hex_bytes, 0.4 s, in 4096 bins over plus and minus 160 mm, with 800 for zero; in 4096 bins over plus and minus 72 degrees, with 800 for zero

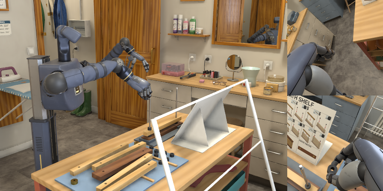R 12 416 1509, 21 90 39, 88 -1 -47, 7, tips 15 31 124, 15 61 125, 7 45 63, -10 43 56, -22 42 50. L -33 408 2192, 0 100 0, -99 0 14, 96, tips 15 12 123, 21 -106 124, 4 -106 125, -13 -107 122, -28 -104 102. Base. Camera 687, 0 26 97, 100 0 0

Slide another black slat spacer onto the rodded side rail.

CD57F09927DE802840FFF800800800800800800800800800800800800800800800800800800800800800000800800800800800800800800800800800800800800800800800800
